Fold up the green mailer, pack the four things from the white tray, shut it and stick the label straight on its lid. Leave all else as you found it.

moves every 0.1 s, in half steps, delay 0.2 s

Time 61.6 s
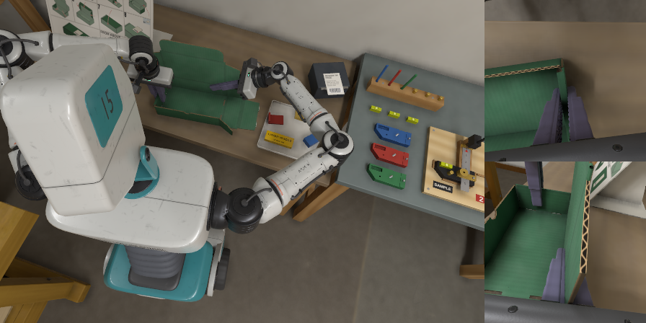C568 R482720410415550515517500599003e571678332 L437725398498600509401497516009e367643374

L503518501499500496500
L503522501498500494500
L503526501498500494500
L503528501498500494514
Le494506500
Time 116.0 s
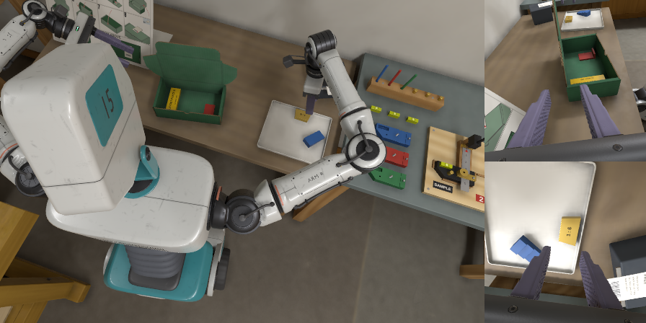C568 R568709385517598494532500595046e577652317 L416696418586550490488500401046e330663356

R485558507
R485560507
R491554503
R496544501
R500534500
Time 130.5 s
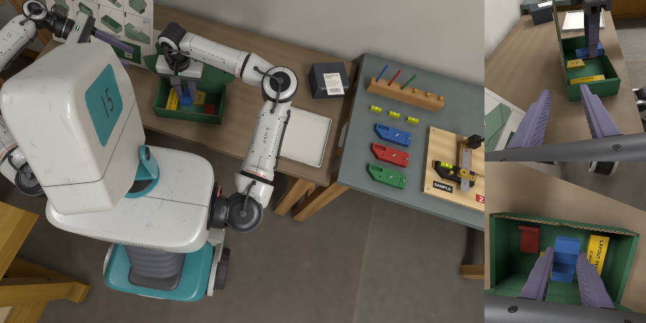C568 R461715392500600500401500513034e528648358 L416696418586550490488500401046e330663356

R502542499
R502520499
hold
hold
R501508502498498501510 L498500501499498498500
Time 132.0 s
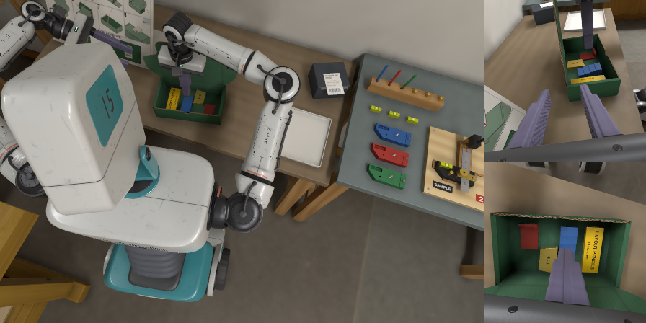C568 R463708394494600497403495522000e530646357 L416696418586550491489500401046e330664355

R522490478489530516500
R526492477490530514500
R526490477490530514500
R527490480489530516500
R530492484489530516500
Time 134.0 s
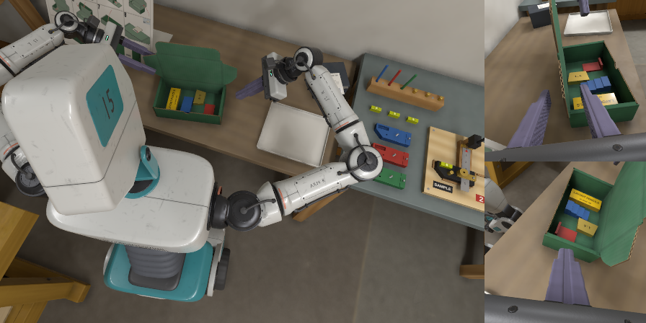C568 R507700388434575508496486599000e580663315 L439701415586550491489500401046e335663361

R517496583491530516500e486498534 L549508494500500500460
R507496584491530516500e484500535 L527504497500500500460
R498500575492528513500 L508502499500500500460
R476502554496520508500
R457504535
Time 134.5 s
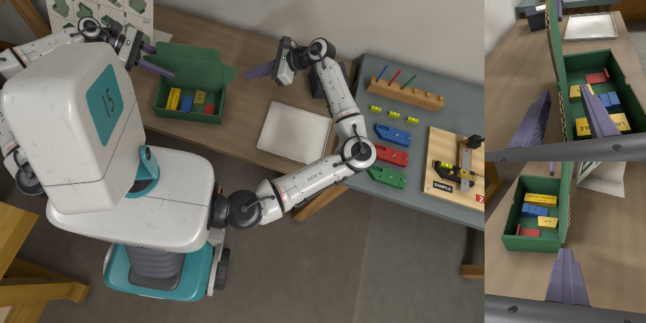C568 R512699408427566520525498597000e578664321 L452704414586550491489500401046e342662366

R451506518500502500500 L497498499500500500471
R456506506500498500540
R473504488500488500540
R489500474500478500540
R496500470500474500540
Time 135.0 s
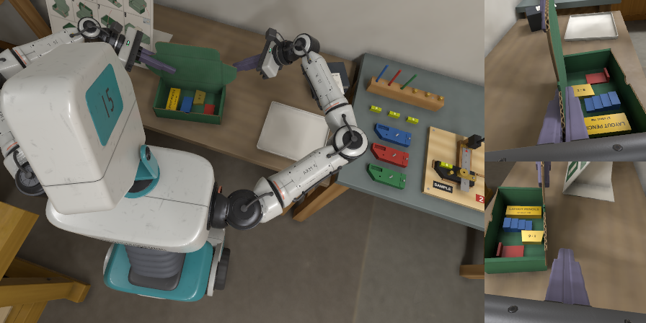C568 R501700415427564522529500596000e573664328 L452704414586550491489500401003e342662366

R492500471500474500531
R477502480500484500500
R460506492
R442510503
R432514506500498500500e481498525
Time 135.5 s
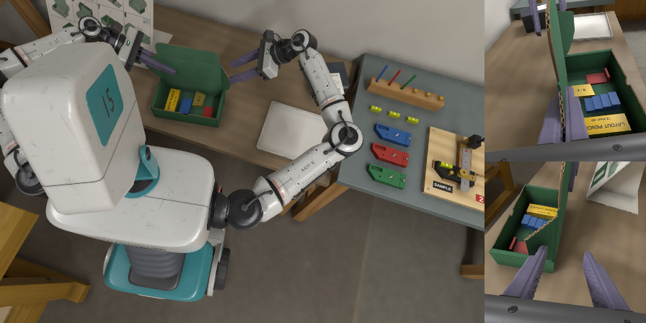C568 R498700409424564509512500599056e571665332 L451704413586550488486500401003e342663367

R435512507e480494523
R449506506
R471504501
R490500501
hold
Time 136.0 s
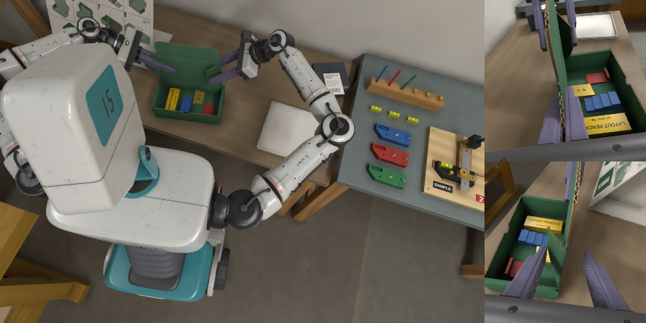C568 R483703410424564508510500599056e567665337 L451704414586550490489500401003e342663366

R501500502500502500460
R501500502500500500460
R502500499500500500460
R503500501500502500460
R503500501500502500476
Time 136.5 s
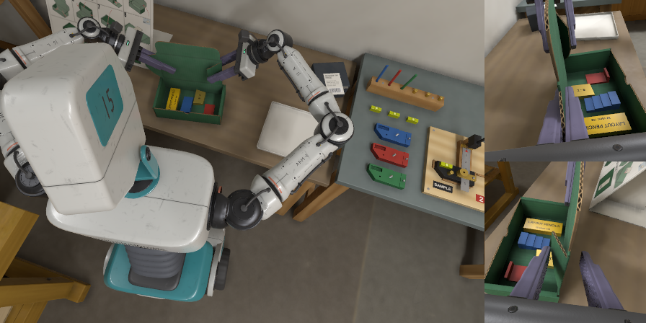C568 R482703410424564508510500599035e566665338 L452704414586550491490500401003e342662366

hold
hold
hold
hold
hold
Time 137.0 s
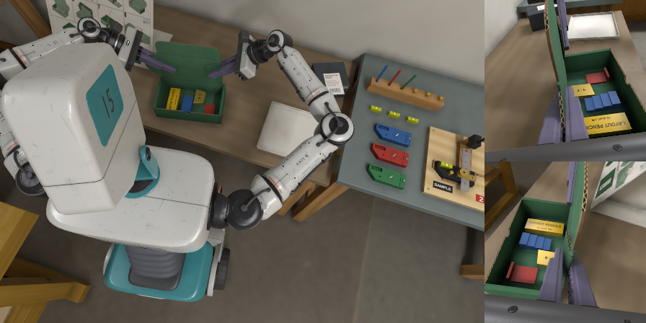C568 R482703410424564507510500600008e566665338 L452704414586550491490500400003e342662366

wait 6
L499500498500502500532
hold
hold
hold
hold
hold
L500500500
hold
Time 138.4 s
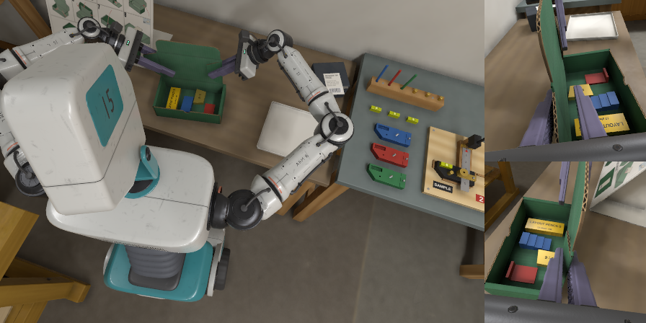C568 R482703410424564508510501599008e566665338 L452704414586550491489500401035e342662366

L486498503499500498500
L461496504500500494500
L435494509499500490500
L419492510497500486500
L411490511499500484500e464520468
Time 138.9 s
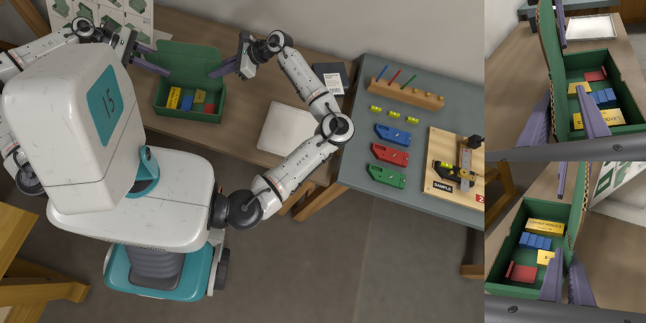C568 R482703410424564508511500599008e567665338 L446703414588547491489500401035e339664365

L409492511499500485500e468514468
L430492525498500488500
L465494547497502491500
L506498549
L542500524
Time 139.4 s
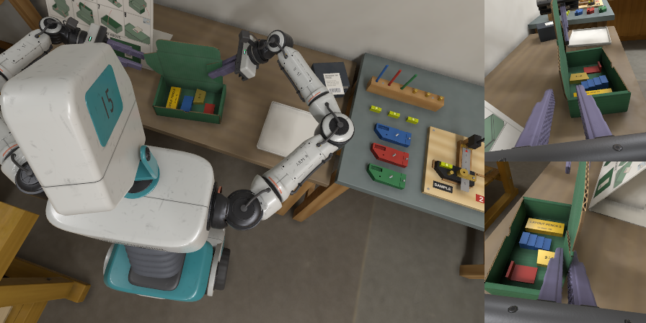C568 R482703410424564508511500599008e567665338 L424700420593535490490500401035e331669357

L545500496502498499522
L525500475
L516500459500500500500
L511500456
L518500465
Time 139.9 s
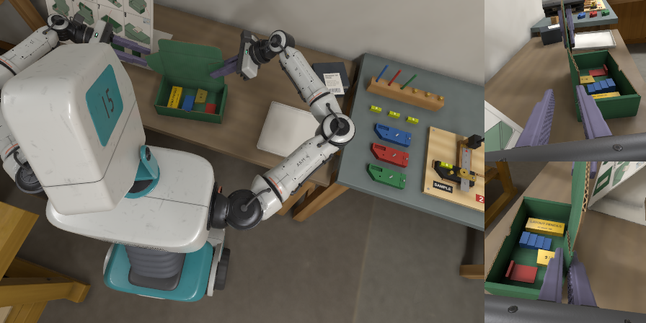C568 R483703411424564509512500599008e567665337 L429700422594534490489500401035e335670361

L534500480e503490501
L554500490
L571500493
L578500493
L579500490
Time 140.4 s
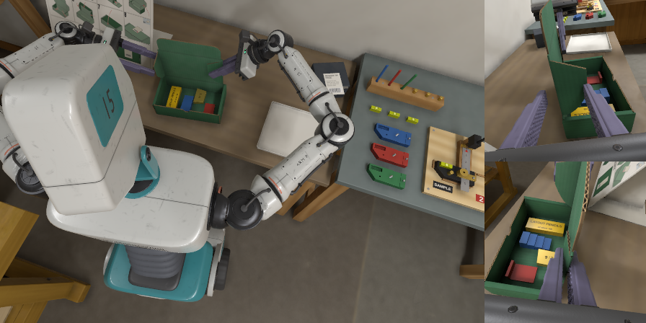C568 R482703411424564509512500599008e567665338 L439700415593534490489500401057e333669360

L571500493
L559500495
L541500497
hold
L502500499
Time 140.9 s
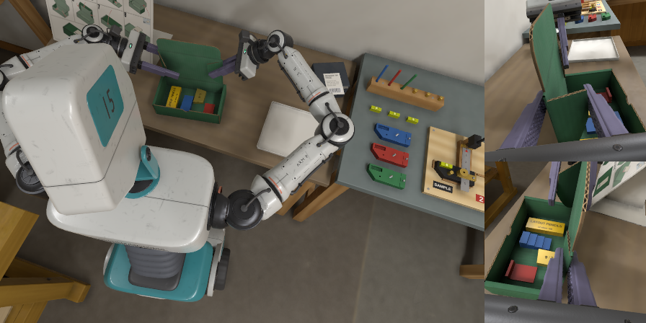C568 R482703411424564509512500599008e567665337 L458700413593534490489500401057e342669367

hold
L500500500500500500460
L500500500500500500460
L500500500500500500460
hold
L499500503500500500460
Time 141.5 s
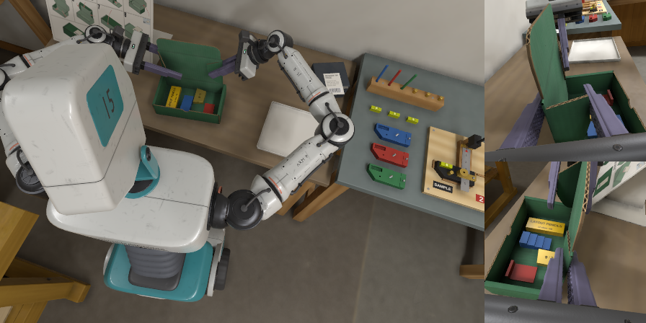C568 R482703411424564509512500599008e567665337 L459700413593534490489500401057e343669368

L498500501500500500472
hold
R506498504
hold
hold
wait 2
